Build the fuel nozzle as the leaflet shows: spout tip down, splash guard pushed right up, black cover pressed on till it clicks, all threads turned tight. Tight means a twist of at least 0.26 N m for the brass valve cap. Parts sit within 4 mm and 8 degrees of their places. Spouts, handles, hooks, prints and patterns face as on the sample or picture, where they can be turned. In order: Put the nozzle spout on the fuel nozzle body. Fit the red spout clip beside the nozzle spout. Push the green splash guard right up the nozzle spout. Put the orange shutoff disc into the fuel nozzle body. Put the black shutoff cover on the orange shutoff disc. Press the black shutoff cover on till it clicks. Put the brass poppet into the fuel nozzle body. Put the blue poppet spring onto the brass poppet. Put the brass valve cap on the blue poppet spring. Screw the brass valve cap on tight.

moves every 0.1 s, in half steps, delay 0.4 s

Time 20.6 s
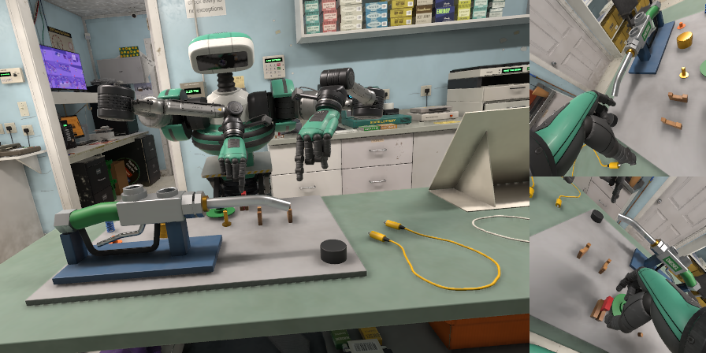C515 R477561457498600501503501400030t515516624i515578626m506543574r490541566l479539559e394496467 L522543418500600500562500578069t515510623i515396624m506457574r490460566l479461560e583513504

Rt500504500i500495500
R500500500t500504500i500495500
Rt500504500i500494500
Rt500505500i500494500
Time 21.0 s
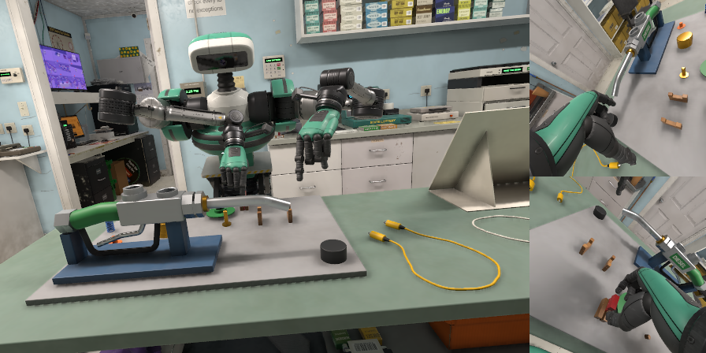C515 R477565457499600500504500400022t515520624i515572626m506543574r490541566l479539559e394498467 L522543418500600500562500578069t515510623i515396624m506457574r490460566l479461560e583513504

Rt500502500i500496500
R500496500t500506498i500494498m500500499r500500499
R500480500t500513497i501488496m500500497r500500497l500500498
R499460499t501518495i502483494
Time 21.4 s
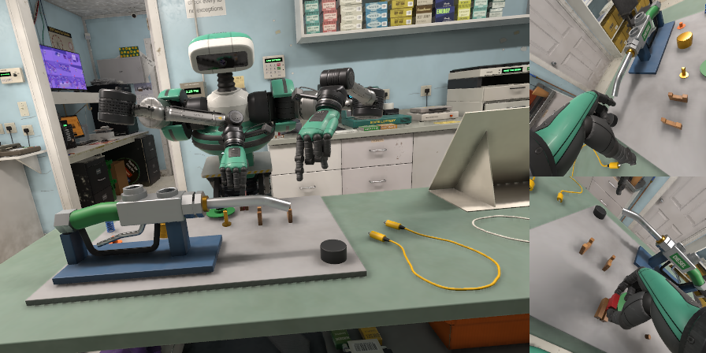C515 R477566457499600500504500400015t516524625i516566626m506543574r490541566l479539559e394498467 L522543418500600500562500578069t515510623i515396624m506457574r490460566l479461560e583513504

R497440489m500500497r500500497l501500497
R493430473t502518495i503483495m500500497r500500497e480468511
R486428446m500500497r500500497l501501498e472470514
R479434422m500500497r500500497l500500498e467476515
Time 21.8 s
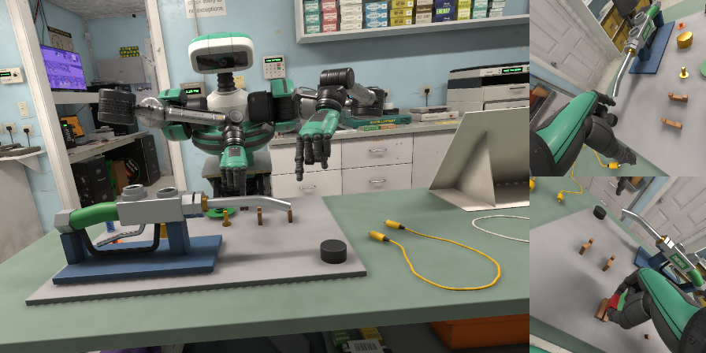C515 R477563457499600500504500400013t515525624i515564625m506543572r490541564l479539558e393496467 L522543418500600500562500578069t515510623i515396624m506457574r490460566l479461560e583513504

R475438409e469484514
R475440406m500500497r500501497l500500498e477486511 L497500503499498499500
R477442408e483490508 L482500513497494494500
R477440408499500499500m500500497r500501497l500501498e491492506 L460498522493490490500
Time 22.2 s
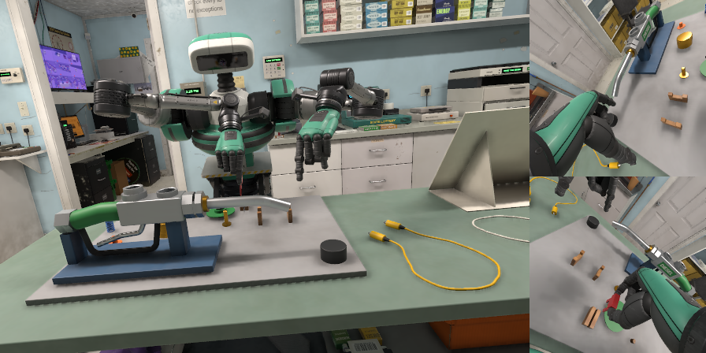C515 R475550450499600500504500400013t515526624i516564626m506544569r490540561l479540555e388491470 L522543418500600500562500578069t515510623i515396624m506457574r490460566l479461560e583513504

R475440406e499488504 L432498533490484482500
R474444405499502499500 L409502547488478473500
R474452402m500501498r499501499l500501499 L393502554486476469500
R474464399499500499500 L391500554483474469500
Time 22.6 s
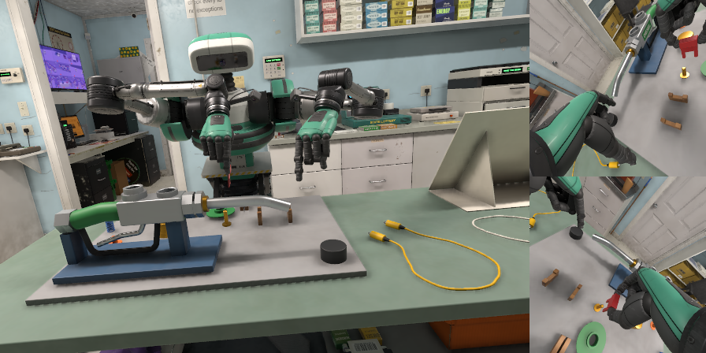C515 R471538431499600501504501400013t515526624i516564626m506544566r490541558l479540553e385489472 L520543419502600499560499580069t515510623i515396624m506457574r490460566l479461560e583512504

R475484401499500499500 L391504554483472469500
R477500408e526510489 L392510556485470467500
R482510431e521508490 L392520556486470466500e359478400
R488510453 L393532554488472465500e341458415
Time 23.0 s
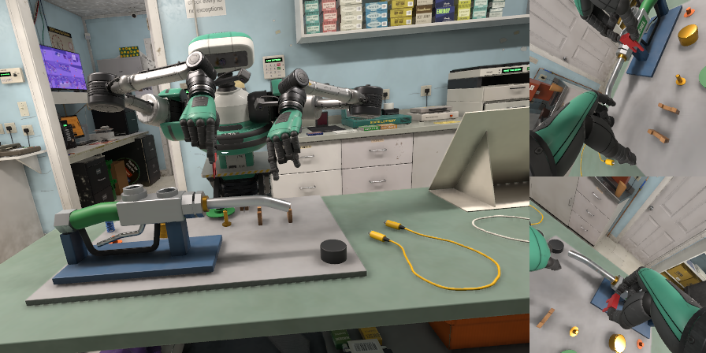C515 R466527411499600501503501400013t515526624i516564626m506544563r490542556l478541551e387488471 L503543428521597491548497588069t515510623i515396624m506457574r490460566l479461560e575511493

R495506477 L399548549489472463500e328446436
L408564546490472465500e321450460
L419574540493474467500e328468482
L430570535493476470500e339480501
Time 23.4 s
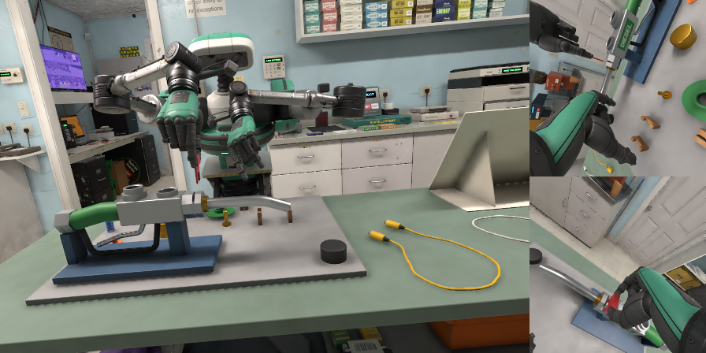C515 R461526394500600501503501400013t515526624i516564626m506545562r490542556l478541551e392490469 L482546439545589488528499596069t515510623i515396624m506457574r490460566l479461560e548506474

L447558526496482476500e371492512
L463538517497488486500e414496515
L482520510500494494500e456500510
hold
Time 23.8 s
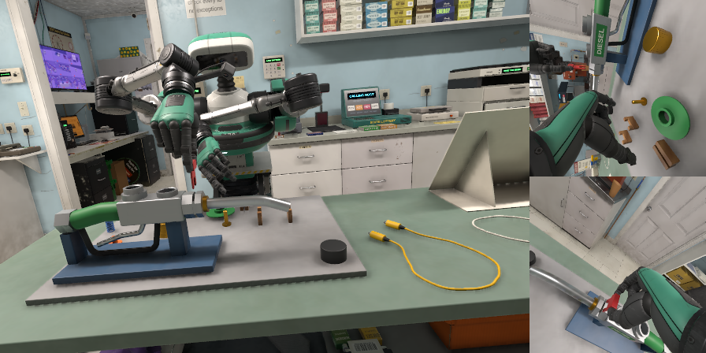C515 R461527392500600500503500400013t515526624i516564626m506545562r490542556l478541551e392490469 L466559448567574494509500600069t515510623i515396624m506457574r490460566l479461560e513499469

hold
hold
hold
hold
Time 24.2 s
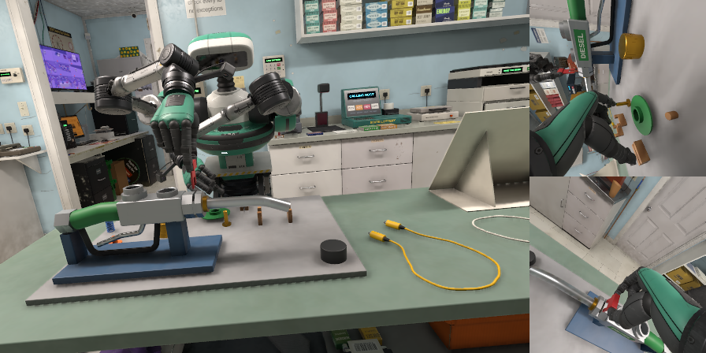C515 R461527392500600500503500400013t515526624i516564626m506545562r490542556l478541551e392490469 L459565451575567498501501600069t515510623i515396624m506457574r490460566l479461560e501498471

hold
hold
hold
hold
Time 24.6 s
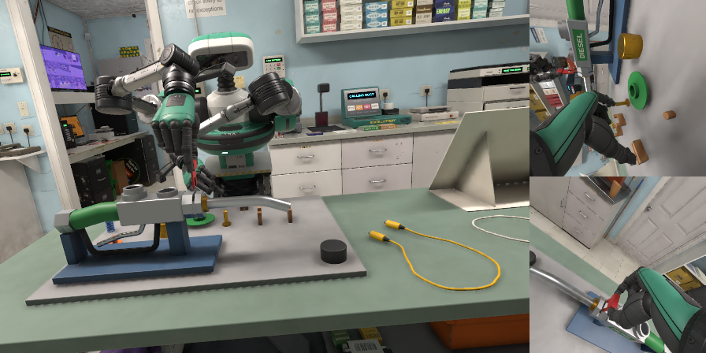C515 R461527392500600500503500400013t515526624i516564626m506545562r490542556l478541551e392490469 L459565451574567498501501600069t515510623i515396624m506457574r490460566l479461560e502498471

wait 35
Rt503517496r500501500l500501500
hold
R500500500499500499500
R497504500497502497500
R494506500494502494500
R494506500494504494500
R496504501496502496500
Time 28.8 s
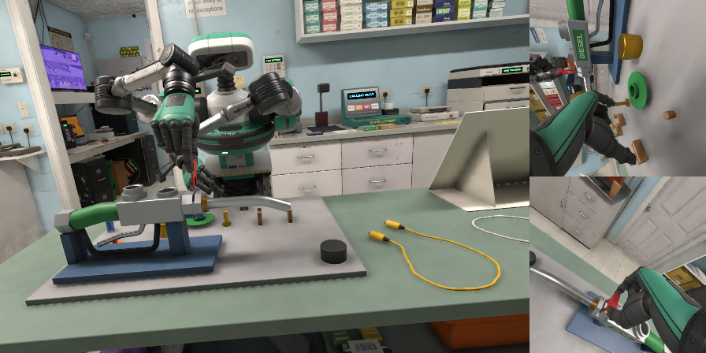C515 R461527392500600500503500400013t516526624i516564626m506545562r490543556l478542551e392490469 L459565451574567498501501600069t515510623i515396624m506457574r490460566l479461560e502498471

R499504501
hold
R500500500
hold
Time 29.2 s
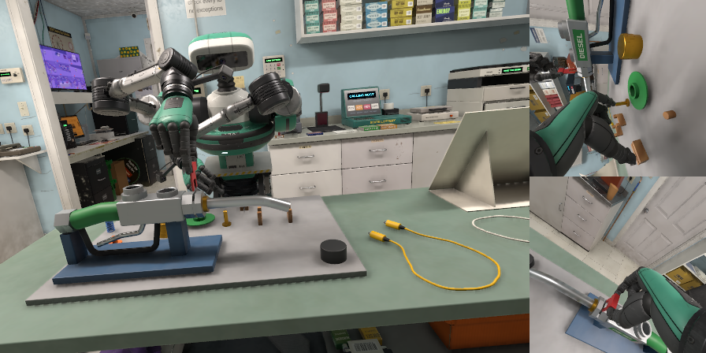C515 R460528392503600497501497400013t517526624i516564626m506545562r490543556l478542551e389491470 L459565451574567498501501600069t515510623i515396624m506457574r490460566l479461560e502498471

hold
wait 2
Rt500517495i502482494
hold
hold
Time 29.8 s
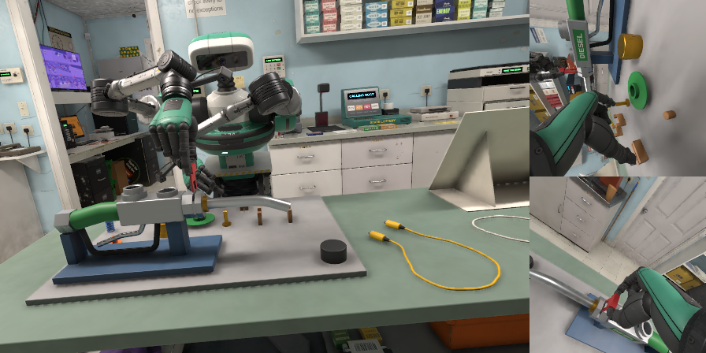C515 R460528392504600496501496400013t517526624i516564626m506545562r490543556l478542551e389491470 L459565451574567498501501600069t515510623i515396624m506457574r490460566l479461560e502498471

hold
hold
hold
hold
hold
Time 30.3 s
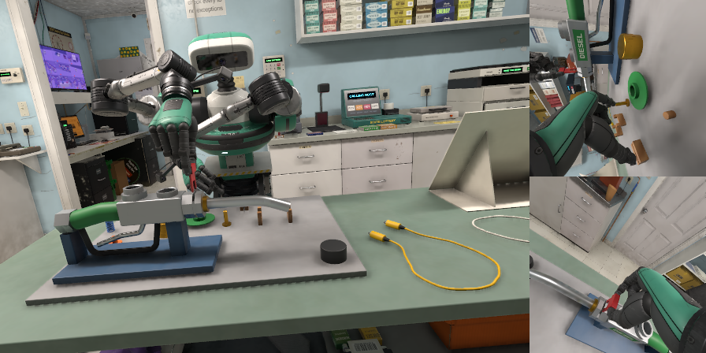C515 R460528392504600496501496400013t516526624i515564625m506545562r490543556l478542551e389491470 L459565451574567498501501600069t515510623i515396624m506457574r490460566l479461560e502498471

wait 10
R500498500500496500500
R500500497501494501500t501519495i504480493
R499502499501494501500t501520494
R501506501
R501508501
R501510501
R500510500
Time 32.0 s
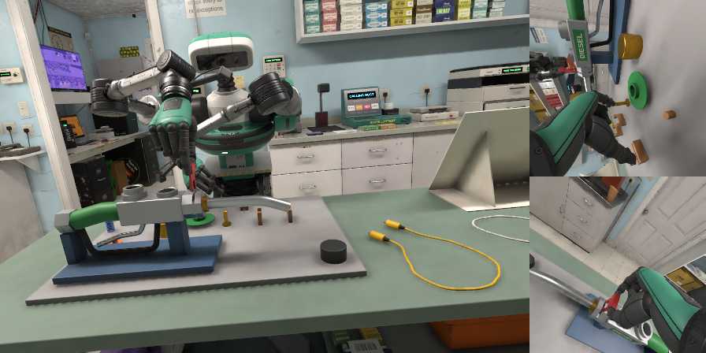C515 R460528392503600497504497400013t515526624i516564626m506545562r490543556l478542551e389492470 L459565451574567498501501600069t515510623i515396624m506457574r490460566l479461560e502498471

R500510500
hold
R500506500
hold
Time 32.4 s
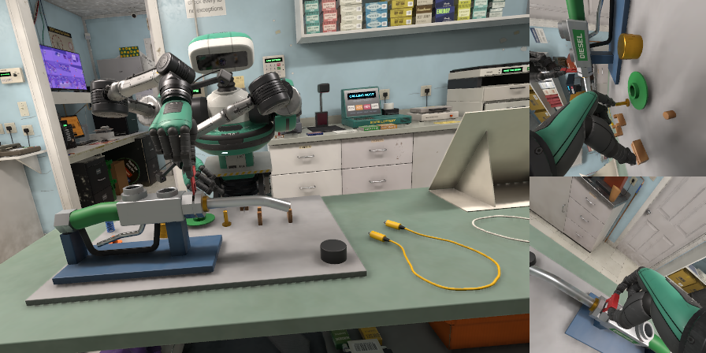C515 R460530392503600497505497400013t515526624i517564626m506545562r490543556l478542551e389492470 L459565451574567498501501600069t515510623i515396624m506457574r490460566l479461560e502498471

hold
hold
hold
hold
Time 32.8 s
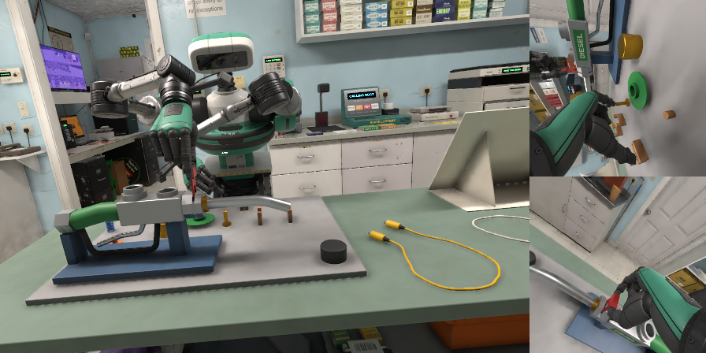C515 R460531392503600497505497400013t515526624i517564626m506545562r490543556l478542551e389493470 L459565451574567498501501600069t515510623i515396624m506457574r490460566l479461560e502498471

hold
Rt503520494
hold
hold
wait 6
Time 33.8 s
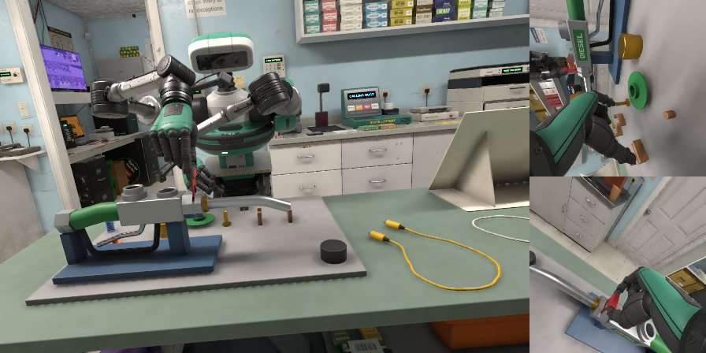C515 R460531392503600497505497400013t516526624i517564626m506545562r490543556l478542551e389493470 L459565451574567498501501600069t515510623i515396624m506457574r490460566l479461560e502498471

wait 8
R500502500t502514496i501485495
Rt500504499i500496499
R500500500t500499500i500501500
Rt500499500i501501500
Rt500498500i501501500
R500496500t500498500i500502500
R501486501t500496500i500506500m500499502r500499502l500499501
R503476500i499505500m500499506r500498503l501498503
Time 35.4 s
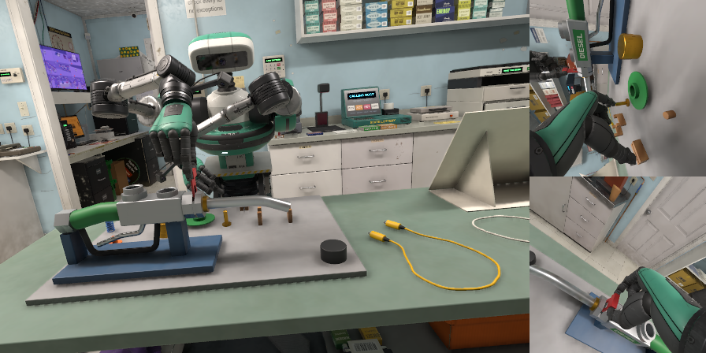C515 R460531392503600497505497400015t516525624i516566626m506545562r490543556l478542551e389493470 L459565451574567498501501600069t515510623i515396624m506457574r490460566l479461560e502498471

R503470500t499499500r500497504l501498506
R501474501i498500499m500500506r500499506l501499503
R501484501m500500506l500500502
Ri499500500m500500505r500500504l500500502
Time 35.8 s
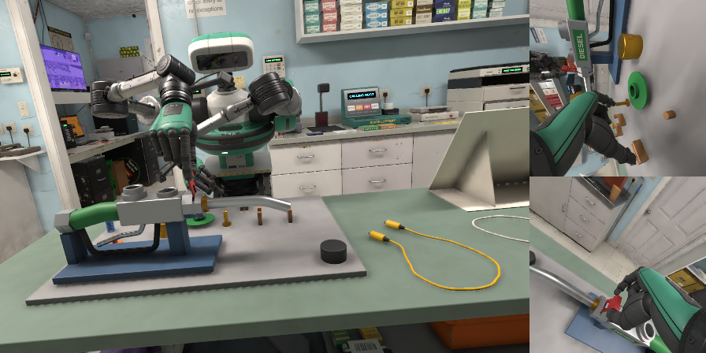C515 R460529392503600497505497400020t516522624i517570626m506544564r490542557l478541552e389492470 L459565451574567498501501600069t515510623i515396624m506457574r490460566l479461560e502498471

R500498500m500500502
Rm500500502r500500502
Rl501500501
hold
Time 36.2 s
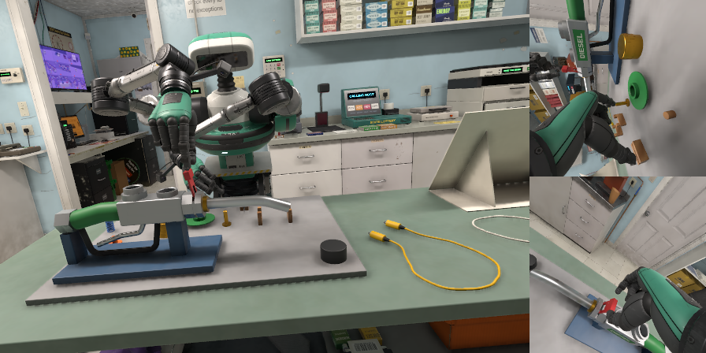C515 R461525392503600497505497400021t515521624i515572625m506543572r490540563l478540556e390491470 L460565451574567498501501600069t515510623i515396624m506457574r490460566l479461560e502498471

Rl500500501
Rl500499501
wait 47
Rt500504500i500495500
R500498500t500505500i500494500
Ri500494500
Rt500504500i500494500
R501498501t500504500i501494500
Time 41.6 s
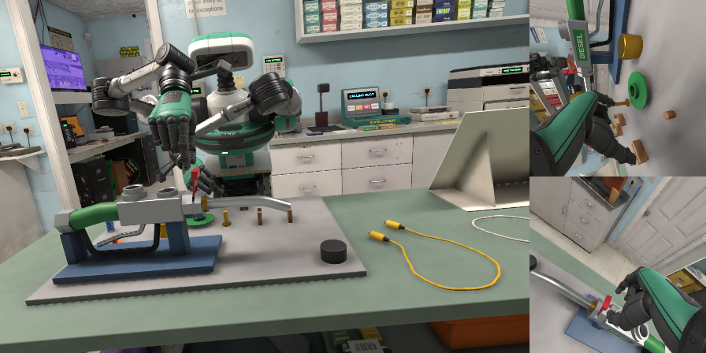C515 R461525392503600497505497400021t515521624i515572626m506543574r490540566l478539559e390491470 L459565451574567498501501600069t515510623i515396624m506457574r490460566l479461560e502498471

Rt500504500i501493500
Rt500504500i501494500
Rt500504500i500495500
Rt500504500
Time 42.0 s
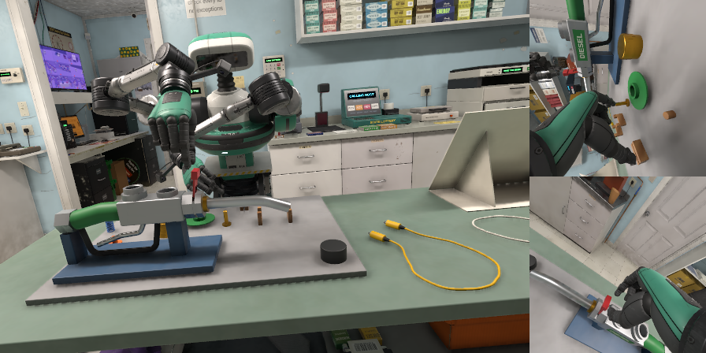C515 R460525392503600497505497400011t515527624i515564626m506543574r490540566l478539559e390491470 L459565451574567498501501600069t515510623i515396624m506457574r490460566l479461560e502498471

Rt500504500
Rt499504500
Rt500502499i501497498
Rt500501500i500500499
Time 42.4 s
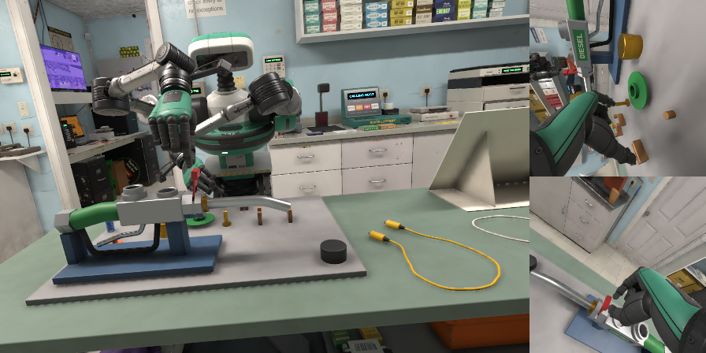C515 R461525392503600497505497400003t515532624i516557626m506543574r490540566l478539559e390491470 L459565451574567498501501600069t515510623i515396624m506457574r490460566l479461560e502498471

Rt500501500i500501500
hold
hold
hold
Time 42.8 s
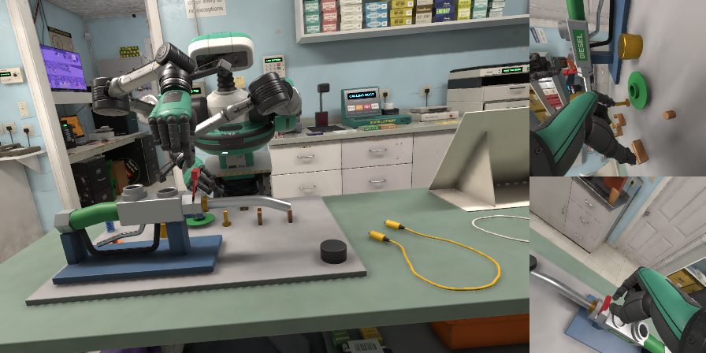C515 R461525392503600497505497400000t515536624i517554625m506543574r490540566l478539559e390491470 L459565451574567498501501600069t515510623i515396624m506457574r490460566l479461560e502498471

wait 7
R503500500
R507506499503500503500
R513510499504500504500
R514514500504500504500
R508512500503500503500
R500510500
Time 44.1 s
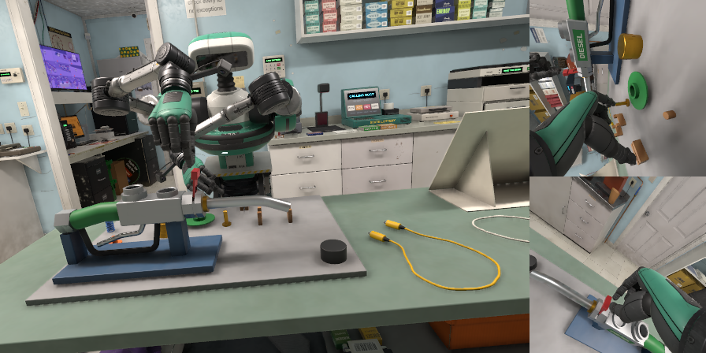C515 R461525392503600498505498400000t515537624i516556625m506543575r490540566l478539559e391491469 L459565451574567498501501600069t515510623i515396624m506457574r490460566l479461560e502498471

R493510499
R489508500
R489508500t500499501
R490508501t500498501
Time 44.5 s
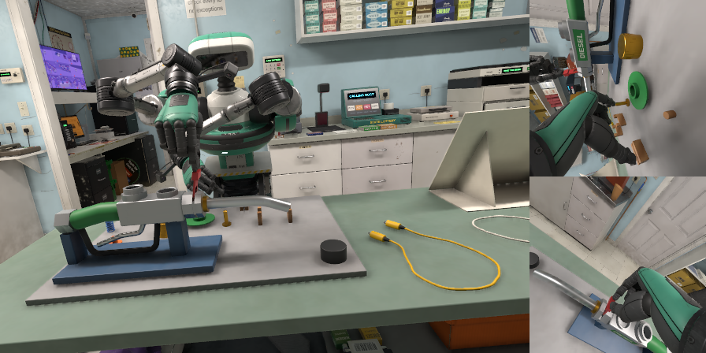C515 R463527392501600500505500400000t515538624i516556625m506543575r490540566l478539559e394491469 L460565451574567498501501600069t515510623i515396624m506457574r490460566l479461560e502498471

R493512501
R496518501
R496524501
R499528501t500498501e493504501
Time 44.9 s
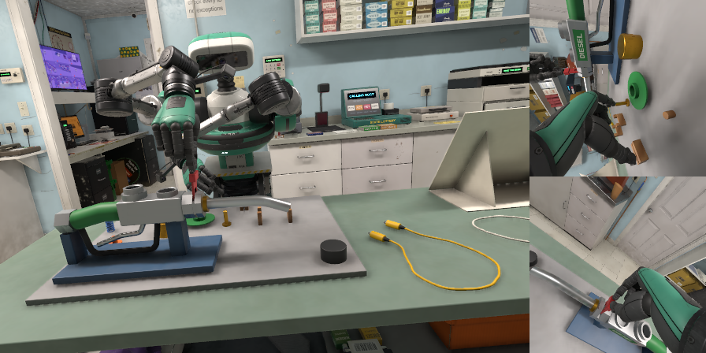C515 R461528392501600500505500400000t515539624i516556625m506543575r490540566l478539559e392492469 L459565451574567498501501600069t515510623i515396624m506457574r490460566l479461560e502498471

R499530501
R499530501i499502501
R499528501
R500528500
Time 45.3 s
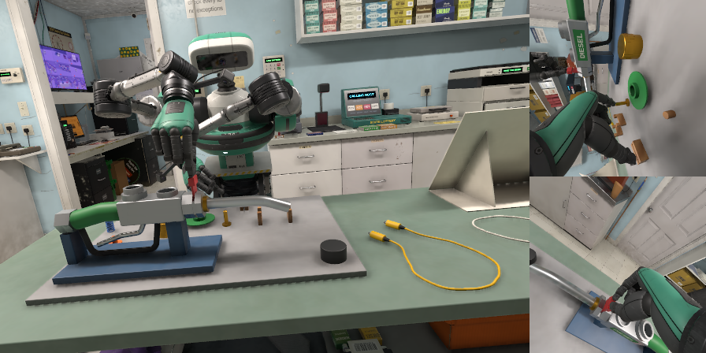C515 R460531392501600500505499400000t515538624i516555625m506543575r490540566l478539559e391493469 L459565451574567498501501600069t515510623i515396624m506457574r490460566l479461560e502498471

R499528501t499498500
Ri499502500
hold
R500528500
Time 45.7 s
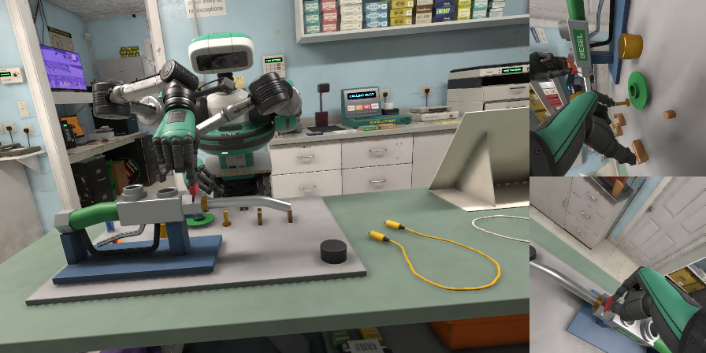C515 R461534392501600499505499400000t515538625i516556626m506543575r490540566l478539559e390494469 L459565451574567498501501600069t515510623i515396624m506457574r490460566l479461560e502498471

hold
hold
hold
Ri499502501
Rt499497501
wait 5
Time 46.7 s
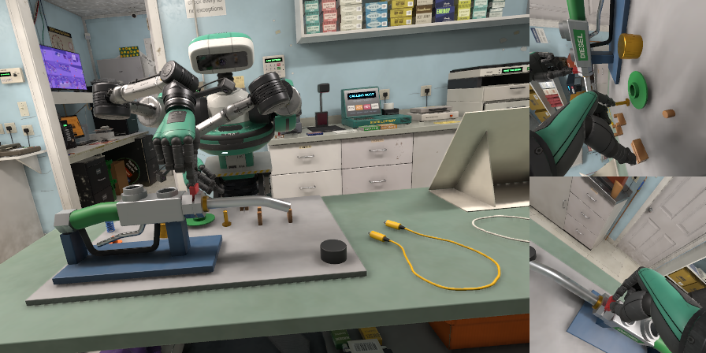C515 R461534392501600498505498400000t515538624i516556626m506543575r490540566l478539559e390494469 L459565451574567498501501600069t515510623i515396624m506457574r490460566l479461560e502498471

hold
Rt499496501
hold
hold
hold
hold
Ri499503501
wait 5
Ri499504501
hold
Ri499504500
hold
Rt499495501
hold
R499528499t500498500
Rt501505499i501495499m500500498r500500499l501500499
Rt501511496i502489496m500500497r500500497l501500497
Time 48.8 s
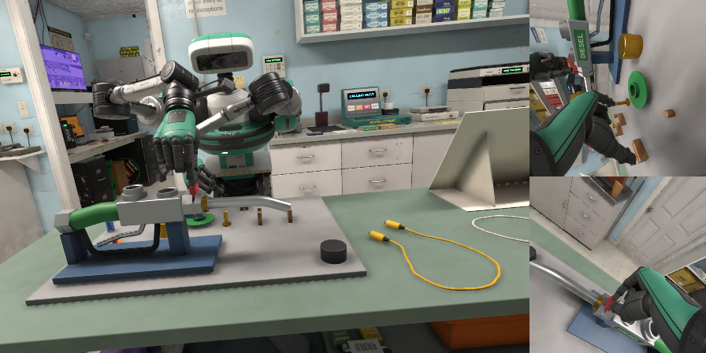C515 R461534392501600499505499400000t515538624i516557625m506543575r490540566l478539559e390494469 L459565451574567498501501600069t515510623i515396624m506457574r490460566l479461560e502498471

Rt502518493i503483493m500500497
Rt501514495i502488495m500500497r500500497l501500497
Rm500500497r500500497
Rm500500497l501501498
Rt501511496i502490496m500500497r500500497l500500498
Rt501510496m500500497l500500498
